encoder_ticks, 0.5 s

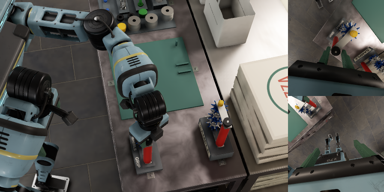R joints 141 33 -71 104 128 -115 84, 336 -145 403, 0 0 -100, 0 -100 0, 110. L joints 120 1 -95 57 -78 93 -161, 563 -10 173, -1 0 -100, 61 79 0, 36. Torso joints 466. Base. Camera 658 -548 1334, -10 51 -86, 98 21 0
3647,2428,1242,3232,3509,737,3009,110,3413,2059,972,2701,1161,3103,211,36,466,0,0,2048

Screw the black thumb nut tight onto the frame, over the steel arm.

3647,2428,1242,3232,3509,737,3008,110,3419,2053,960,2692,1172,3103,527,36,466,0,0,2048
